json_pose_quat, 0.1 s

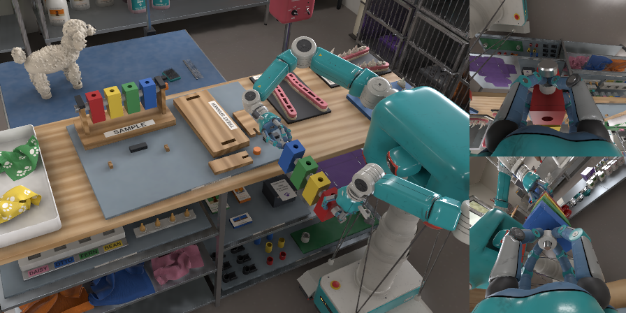R 446 -255 176, -8 98 -16, 1 -16 -99, 21, tips 0 -17 122, 17 0 122, 0 17 122, -17 0 122. L 425 52 133, 3 -29 -96, 65 73 -21, 36, tips 0 9 121, 10 0 122, 0 -40 123, -39 0 122. Base. Camera 1200 731 1256, -36 -63 -69, -89 45 6
{"right": {"position": [0.446, -0.255, 0.176], "rotation": [0.647, -0.762, -0.031, 0.025], "gripper": 0.021, "thumb": [0.000, -0.017, 0.122], "index": [0.017, 0.000, 0.122], "middle": [0.000, 0.017, 0.122], "ring": [-0.017, 0.000, 0.122]}, "left": {"position": [0.425, 0.052, 0.133], "rotation": [0.065, 0.343, 0.928, -0.134], "gripper": 0.036, "thumb": [0.000, 0.009, 0.121], "index": [0.010, 0.000, 0.122], "middle": [0.000, -0.040, 0.123], "ring": [-0.039, 0.000, 0.122]}, "base": [0.000, 0.000, 0.000]}

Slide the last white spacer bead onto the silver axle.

{"right": {"position": [0.446, -0.249, 0.175], "gripper": 0.006, "thumb": [0.000, -0.002, 0.115], "index": [-0.005, -0.002, 0.109], "middle": [-0.002, -0.005, 0.109], "ring": [0.006, -0.001, 0.109]}, "left": {"position": [0.425, 0.052, 0.135], "rotation": [0.070, 0.341, 0.926, -0.146], "gripper": 0.021, "thumb": [0.002, -0.012, 0.106], "index": [-0.027, 0.008, 0.087], "middle": [0.008, 0.002, 0.100], "ring": [0.004, 0.004, 0.098]}}
